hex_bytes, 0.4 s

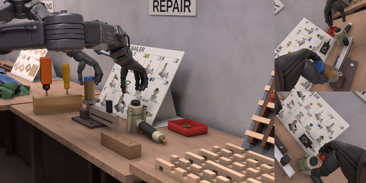R -20 269 1463, -2 100 5, 70 -2 71, 52, tips 12 7 105, 18 71 106, 3 71 105, -11 72 102, -23 73 91. L -176 271 1617, 0 100 0, -99 0 -11, 41, tips 12 -12 105, 18 -65 106, 4 -65 105, -11 -59 102, -23 -61 92. Base. Camera 422, 0 19 98, 100 0 0

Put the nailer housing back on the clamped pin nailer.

6948508B47E08329915AE8008008008008008008008008008008008008008008007EB8016318008008003967FF83C8018007A98018027AA8017FF76A8037FE7B07F6800800800
